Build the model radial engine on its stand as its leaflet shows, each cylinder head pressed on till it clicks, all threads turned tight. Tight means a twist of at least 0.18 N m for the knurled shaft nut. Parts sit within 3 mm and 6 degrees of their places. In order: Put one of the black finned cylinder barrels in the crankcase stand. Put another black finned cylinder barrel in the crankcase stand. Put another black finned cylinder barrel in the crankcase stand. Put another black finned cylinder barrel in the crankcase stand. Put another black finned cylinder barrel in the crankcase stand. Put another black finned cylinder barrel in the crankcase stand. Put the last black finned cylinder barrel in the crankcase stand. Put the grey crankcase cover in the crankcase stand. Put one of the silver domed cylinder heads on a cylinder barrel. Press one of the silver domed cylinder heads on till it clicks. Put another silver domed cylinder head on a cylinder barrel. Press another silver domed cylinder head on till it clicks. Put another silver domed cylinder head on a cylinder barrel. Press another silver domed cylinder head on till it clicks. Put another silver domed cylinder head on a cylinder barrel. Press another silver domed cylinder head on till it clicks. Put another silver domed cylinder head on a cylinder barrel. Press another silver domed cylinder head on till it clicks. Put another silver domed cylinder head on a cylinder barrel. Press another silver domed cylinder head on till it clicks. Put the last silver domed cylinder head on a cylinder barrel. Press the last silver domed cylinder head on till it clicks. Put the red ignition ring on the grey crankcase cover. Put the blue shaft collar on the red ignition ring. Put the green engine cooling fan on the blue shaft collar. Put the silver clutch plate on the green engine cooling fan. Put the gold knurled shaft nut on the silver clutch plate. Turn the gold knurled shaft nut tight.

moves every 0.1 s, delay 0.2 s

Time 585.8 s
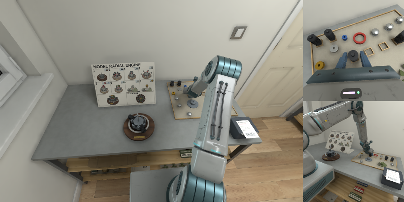C547 R577682443517570569597500477037e563568352 E495548

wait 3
R500497500
R500493500
R500483500
R498473499499499500500
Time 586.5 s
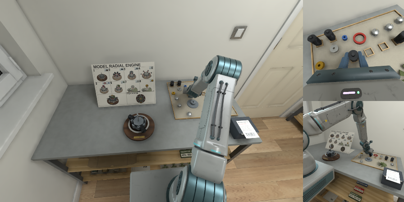C547 R577681443517570569597500477028e563567351 E495548

R494460496497496501500
R490451492495493501500
R485444488492490501500
R481443486490488501500
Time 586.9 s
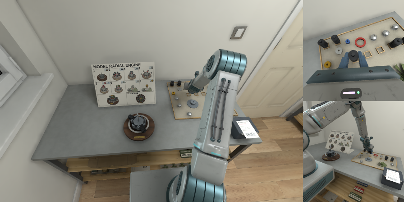C547 R576669442514572568598500480028e561560347 E495548

R479442485490487501500
R479443484489486500500
R475451481488484499500
R468463477486482499500
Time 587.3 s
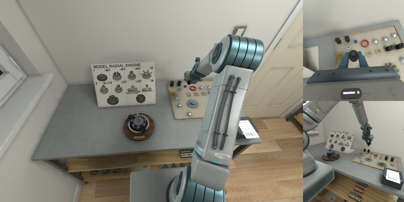C547 R568645437502580560600500497028e557544335 E495548

R459480471484479497500
R453492465482476496500
R449500462481474494500
R449501461481474492500
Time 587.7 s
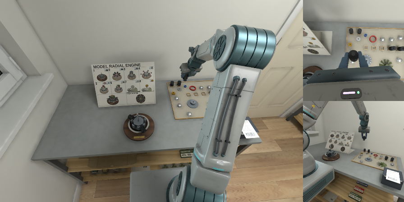C547 R554632427491591541597499524028e552535326 E495548

R449502461481474490500
R450502461482474489500
R452501462484473487500
R453501463486473486500
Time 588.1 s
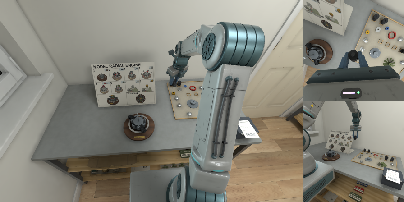C547 R533632411492599513582500557028e544533324 E495548

R452500463487474484500
R453500464488474483500
R454499466490474483500
R454499467492474482500
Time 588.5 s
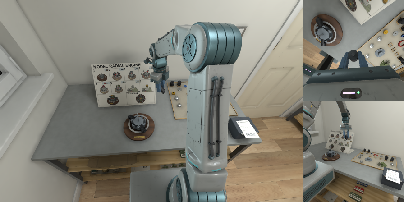C547 R513632396511599494555499584028e533533324 E495548

R454498467494474481500
R454498468496474481500
R455499470497475481500
R456500472499476481500
